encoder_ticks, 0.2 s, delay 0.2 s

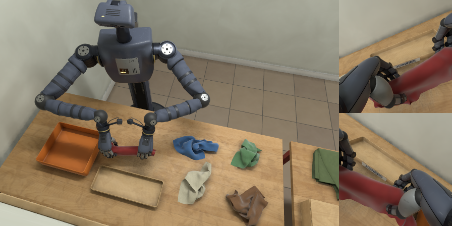R joints 74 42 -89 117 38 -73 95, 529 -91 100, 3 22 -97, 99 -14 0, 39, tips 15 16 125, 21 69 126, 4 72 127, -13 63 121, -28 63 109. L joints 61 36 -71 109 40 -69 68, 545 50 101, -3 -23 -97, -99 13 0, 39, tips 16 -10 124, 21 -63 125, 4 -64 127, -13 -63 123, -28 -59 110. Torso joints 681. Base. Camera 1003 202 1219, -53 2 -85, 5 100 -1
2888,2520,1036,3375,2478,1217,3124,39,15,16,125,21,69,126,4,72,127,-13,63,121,-28,63,109,2740,2457,1235,3293,2508,1258,2824,39,16,-10,124,21,-63,125,4,-64,127,-13,-63,123,-28,-59,110,681,0,0,2048

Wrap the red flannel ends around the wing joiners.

2888,2473,1053,3288,2479,1204,3135,24,16,41,120,20,56,122,4,61,124,-13,61,121,-28,63,109,2771,2423,1244,3153,2594,1337,2674,24,17,-39,119,20,-54,122,5,-54,123,-12,-57,121,-28,-60,110,681,0,0,2048
